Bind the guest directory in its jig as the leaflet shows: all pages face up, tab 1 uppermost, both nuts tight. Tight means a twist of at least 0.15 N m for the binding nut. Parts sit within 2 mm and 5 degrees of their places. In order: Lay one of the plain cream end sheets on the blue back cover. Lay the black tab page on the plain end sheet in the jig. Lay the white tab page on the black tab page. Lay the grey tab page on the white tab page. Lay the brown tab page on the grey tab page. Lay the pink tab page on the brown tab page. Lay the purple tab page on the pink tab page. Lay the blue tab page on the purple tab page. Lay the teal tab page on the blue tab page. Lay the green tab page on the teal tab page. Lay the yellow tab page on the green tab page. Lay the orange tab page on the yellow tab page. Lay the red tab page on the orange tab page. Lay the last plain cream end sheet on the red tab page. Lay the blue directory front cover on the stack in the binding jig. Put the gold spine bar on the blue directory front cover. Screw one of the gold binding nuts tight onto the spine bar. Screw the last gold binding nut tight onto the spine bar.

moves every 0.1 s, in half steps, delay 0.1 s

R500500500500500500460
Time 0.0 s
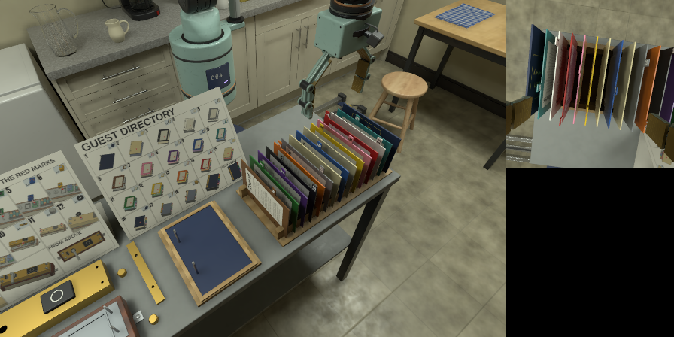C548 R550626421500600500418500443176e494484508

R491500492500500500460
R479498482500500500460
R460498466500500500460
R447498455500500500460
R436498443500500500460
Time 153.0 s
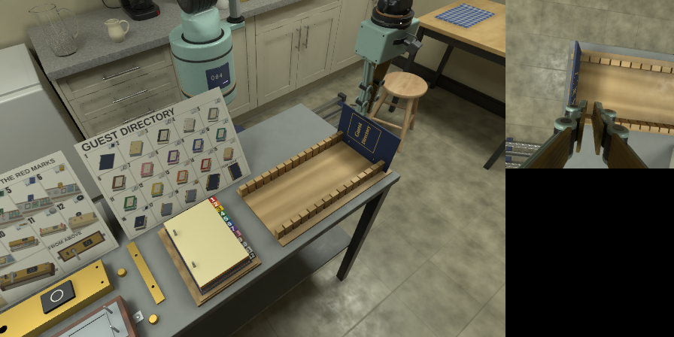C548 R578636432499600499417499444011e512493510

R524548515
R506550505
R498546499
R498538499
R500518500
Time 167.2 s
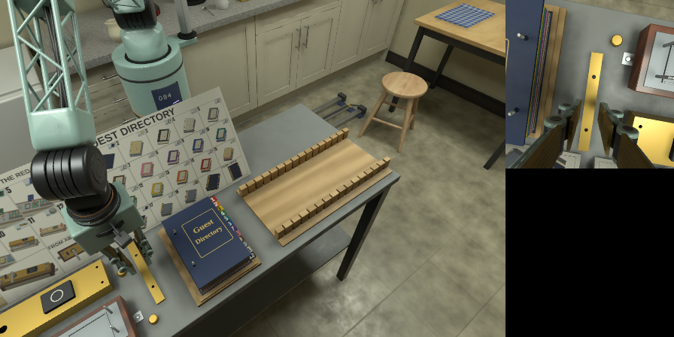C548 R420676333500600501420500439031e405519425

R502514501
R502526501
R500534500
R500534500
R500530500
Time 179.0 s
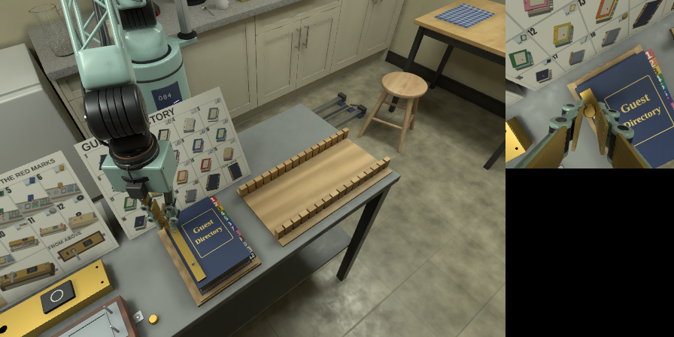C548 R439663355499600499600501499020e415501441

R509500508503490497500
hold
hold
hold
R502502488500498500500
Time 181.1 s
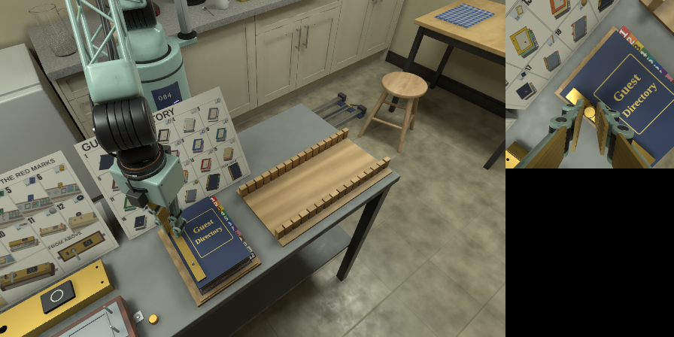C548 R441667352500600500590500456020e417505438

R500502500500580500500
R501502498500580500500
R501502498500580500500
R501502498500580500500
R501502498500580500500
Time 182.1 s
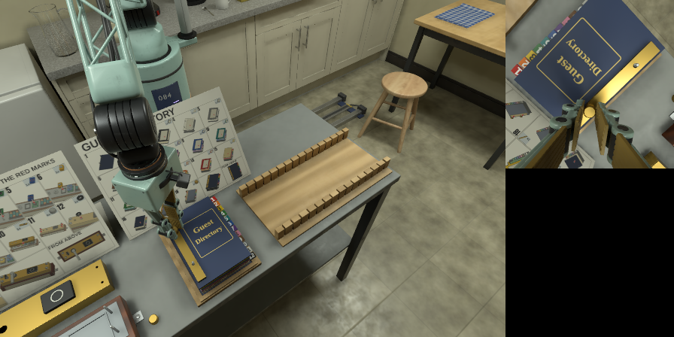C548 R442667352500600500461500408020e417505438

R501502498500580500500
R500502497500580500500
R500502497498580499500
R500502497500580500500
R500502497498580499500
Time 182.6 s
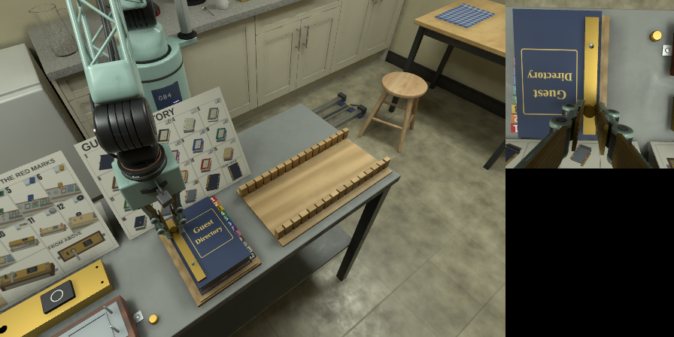C548 R441667352500600500408500460020e417505437

R498502499498580499500
R498502499500580500500
R498502499500580500500
R498502499500578500500
R498502499500580500500
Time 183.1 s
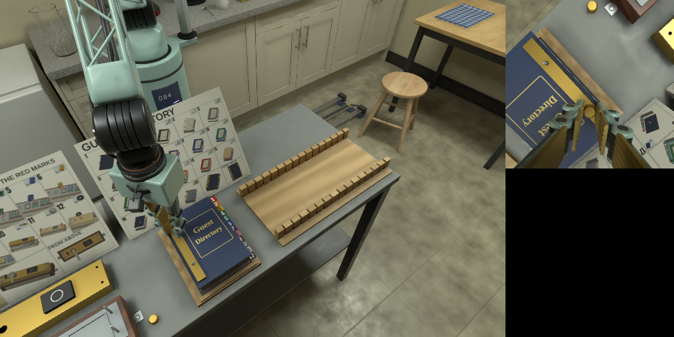C548 R441667352500600500406500534020e417505437

R498502499500580500500
R498502499500580500500
R500502500500578500500
R500502500500580500500
R500502500500580500500
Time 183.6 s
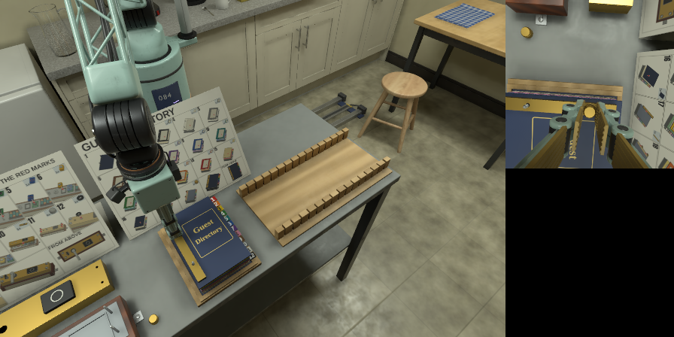C548 R441667352500600500455500590020e417505437

R499502502500580500500
R499502502500578500500
R499502502500580500500
R499502502500580500500
R499502502500580500500
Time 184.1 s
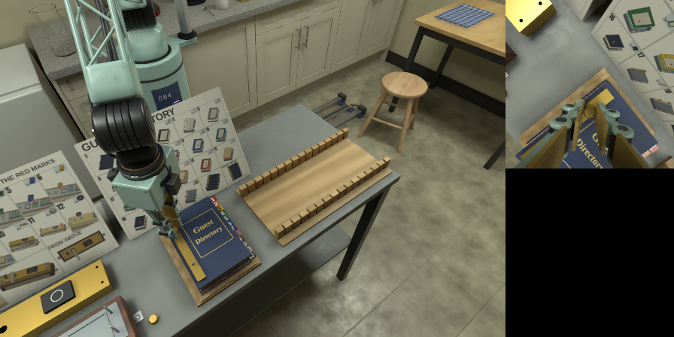C548 R441667352500600500529500596020e417505437

R500502500500580500500
R500502500500580500500
R500502500500574500500
R500502500500546500500
hold
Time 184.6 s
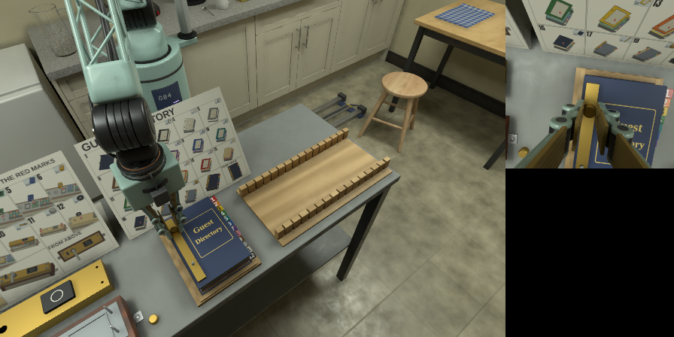C548 R441667352500600500583500556020e417505438

hold
hold
R500502500500498500514
R500502500500498500509
hold
hold
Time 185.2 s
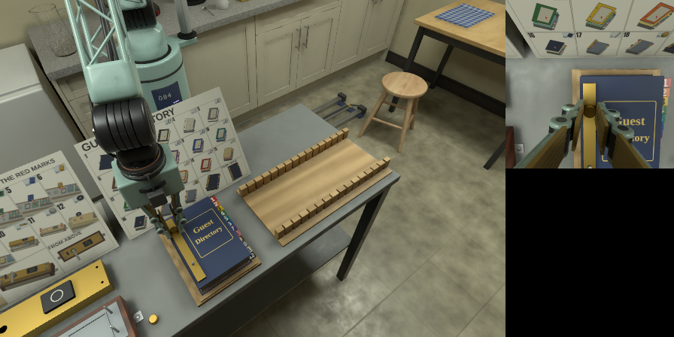C548 R441667352500600500590500544024e417505438

R499500502500482500500
R500500500500450500500
R500500500500426500500
R500498500500420500500
R500498500500420500500
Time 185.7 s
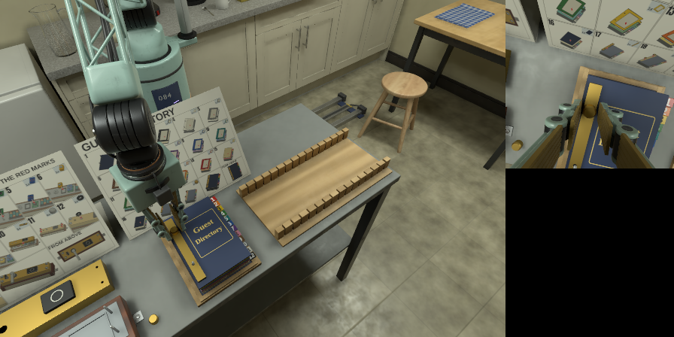C548 R441668352500600500576500565029e417505437

R500500500500420500500
R500500500500420500500
R500500500500420500500
R500500500500422500500
R500500500500422500500
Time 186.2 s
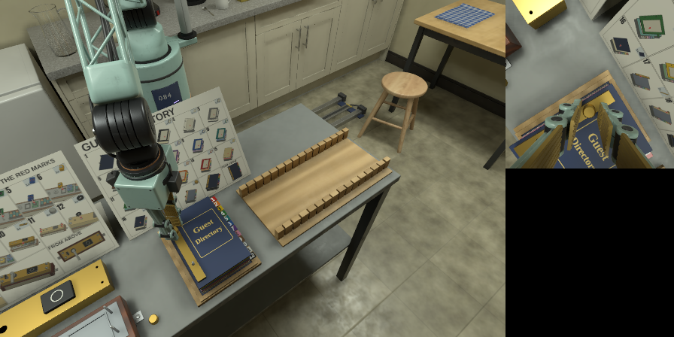C548 R441667352500600500502500600029e417505438

R500500500500420500500
R500498500500420500500
R500500500500420500500
R500500500500420500500
R500500500500420500500
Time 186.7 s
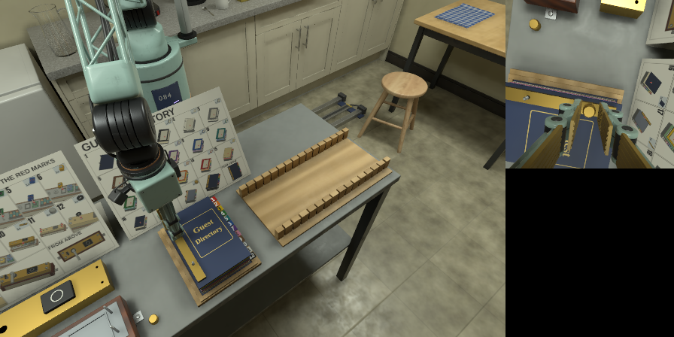C548 R441667352500600500433500574029e417505438

R500500500500420500500
R500500500500420500500
R500500500500422500500
R500500500500422500500
R500498500500420500500
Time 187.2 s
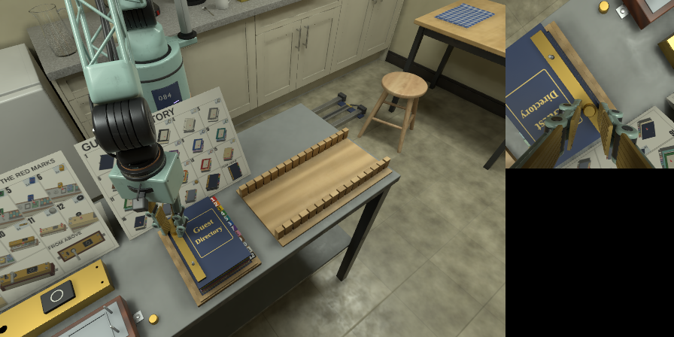C548 R441667352500600500400500508029e417505438

R501500498500420500500
R501500498500420500500
R500500500500420500500
R500498500500420500500
R500500500500422500500
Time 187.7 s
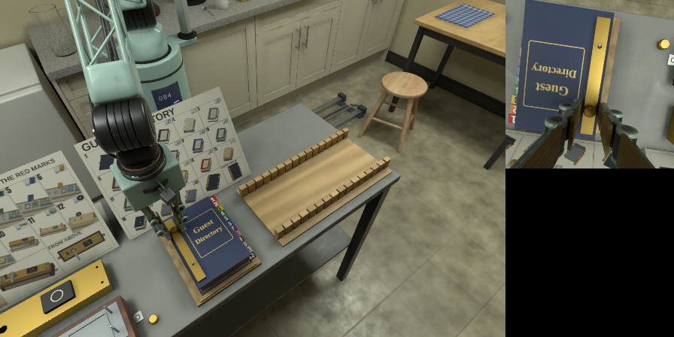C548 R441667352500600500423500437029e417505437

R500500500500422500500
R500500500500420500500
R500498500500420500500
R500500500500420500500
R500500500500420500500
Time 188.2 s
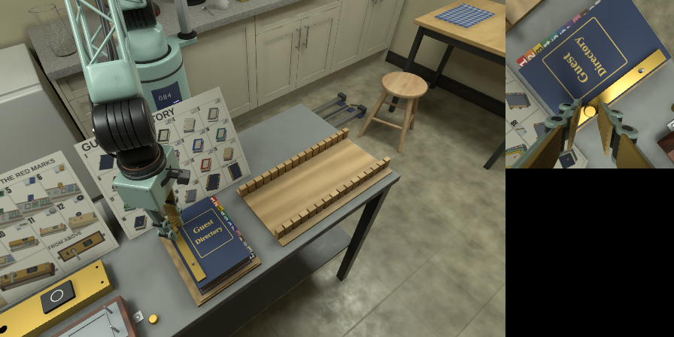C548 R441667352500600500487500401029e417505438

R500500500500420500500
R501500498500420500500
R500500500500422500500
R500500500500422500500
R500500500498420499500
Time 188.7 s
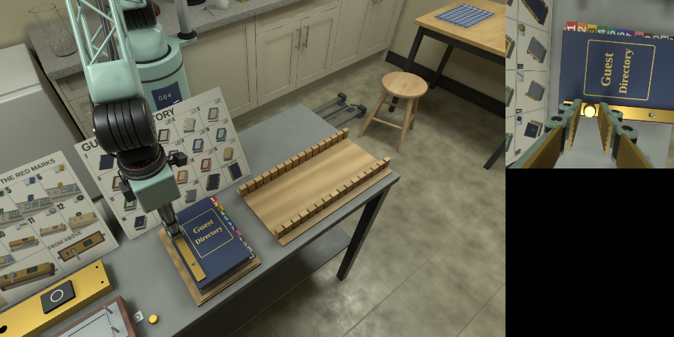C548 R441667352500600500559500419029e417505438

R500498500498420499500
R500498500500420500500
R500500500500420500500
R500502500500420500500
R500500500500438500500
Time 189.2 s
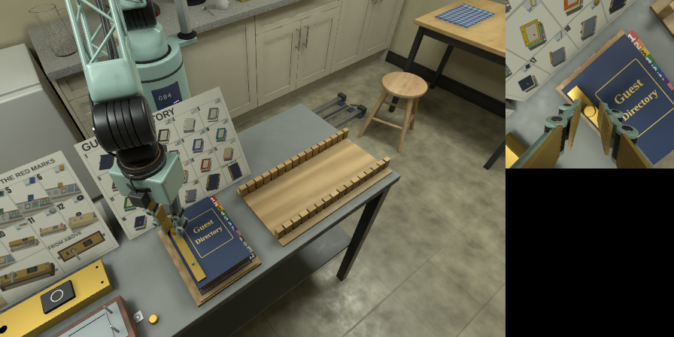C548 R441667352500600500598500482029e417505438

R500500500500472500500
R500500500500494500500
hold
R500500500500502500471
hold
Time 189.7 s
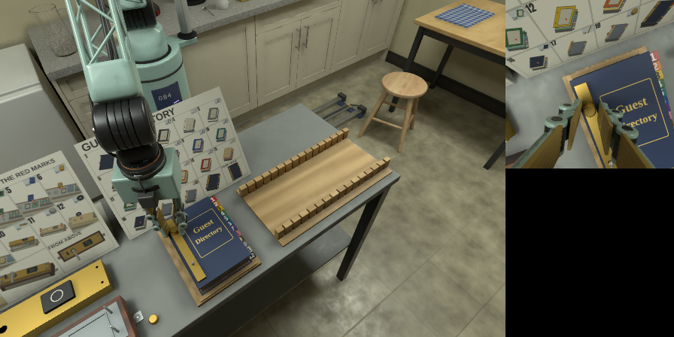C548 R441667352500600500599500510029e417505438

hold
hold
hold
hold
R500500500500518500500
R500500500500550500500
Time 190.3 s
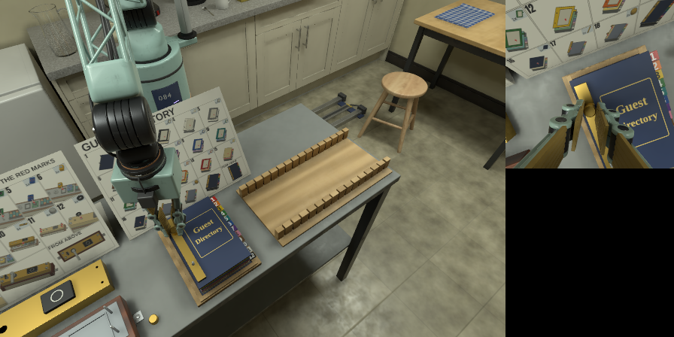C548 R441667352500600500600500509021e417505438

R500500500500572500500
R500500500500578500500
R500500500500580500500
R500500500500580500500
R500500500500580500500
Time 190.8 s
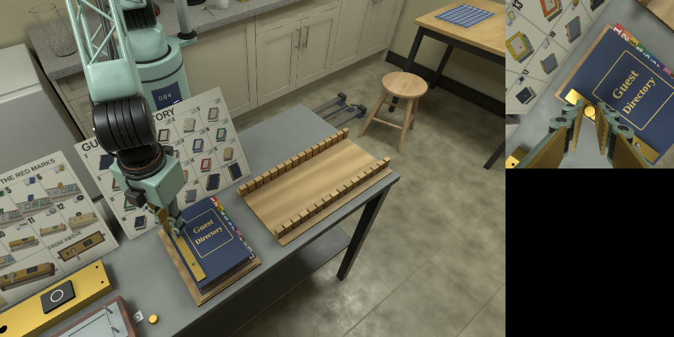C548 R441667352500600500586500449021e417505438

R500500500500580500500
R500500500500580500500
R500500500500580500500
R500500500500580500500
R500500500500578500500
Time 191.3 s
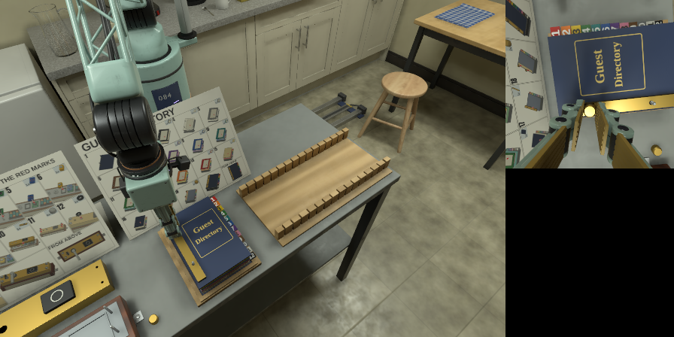C548 R441667352500600500527500404021e417505438

R500500500500580500500
R500500500500580500500
R500500500500580500500
R500500500500578500500
R500500500500580500500
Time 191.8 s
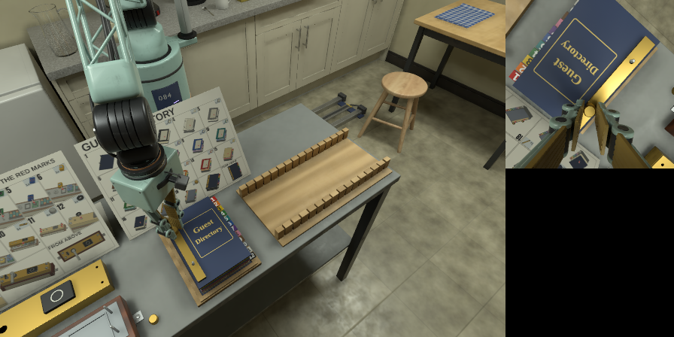C548 R441667352500600500454500411021e417505438

R500500500500580500500
R500500500500580500500
R500500500500580500500
R500500500500580500500
R500500500500580500500
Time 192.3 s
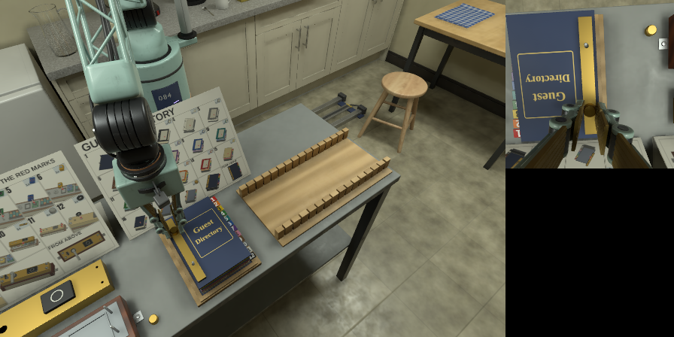C548 R441667352500600500405500467021e417505437

R500500500500580500500
R500500500500580500500
R500500500500580500500
R500500500500578500500
R500500500500578500500
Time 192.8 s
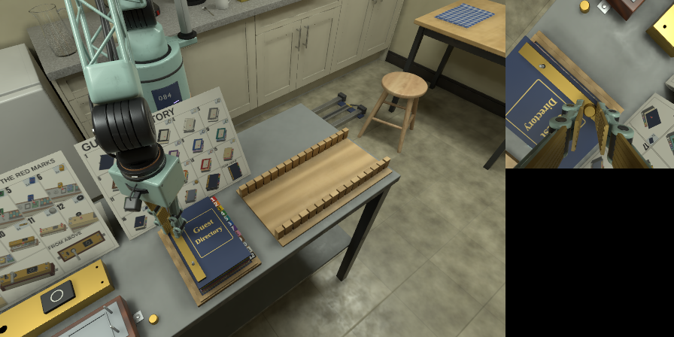C548 R441667352500600500409500542021e417505437

R500500500500580500500
R500500500500580500500
R500500500500578500500
R500500500500580500500
R500500500500580500500
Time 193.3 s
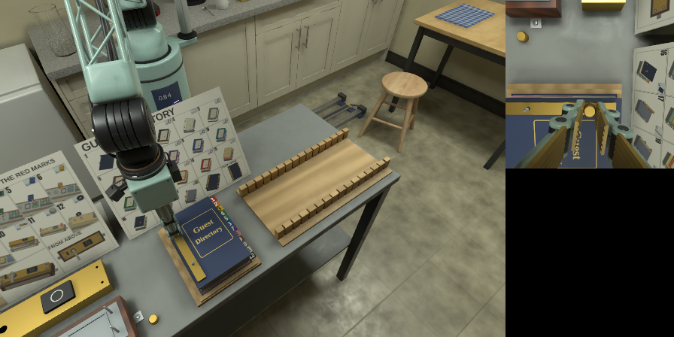C548 R441667352500600500462500592021e417505437

R500500500500580500500
R500500500500580500500
R500500500500580500500
R500500500500578500500
R500500500500580500500
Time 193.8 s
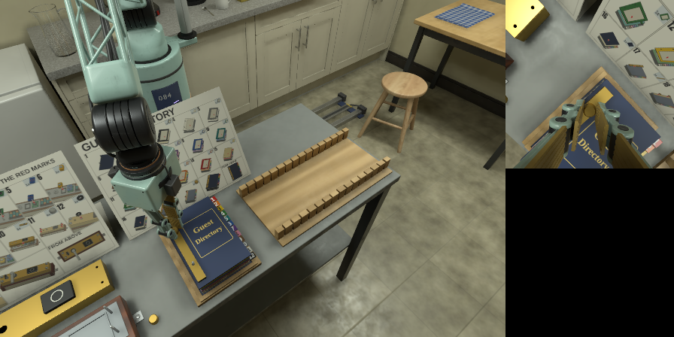C548 R441667352500600500536500593021e417505438

R500500500500580500500
R500500500500580500500
R500500500500562500500
R500500500500528500500
R500500500500506500500
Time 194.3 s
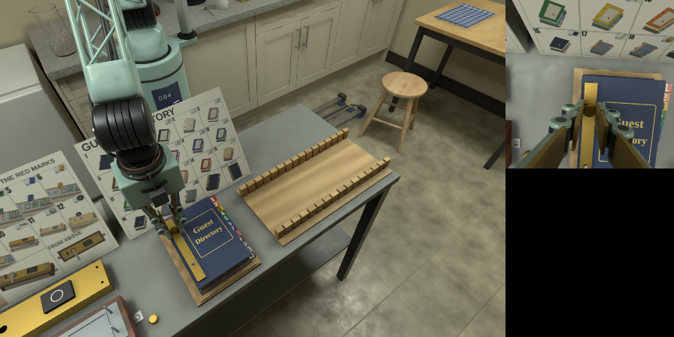C548 R441667352500600500588500547021e417505438

hold
hold
R500500500500500500515
R500500500500500500508
hold
hold
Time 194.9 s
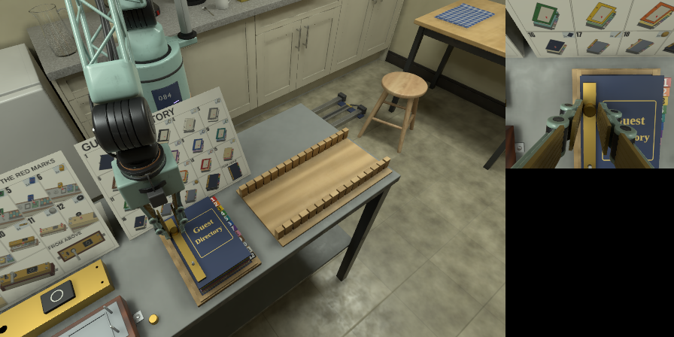C548 R441667352500600500590500544026e417505438

hold
hold
R500500500500482500500
R500500500500450500500
R500500500500426500500
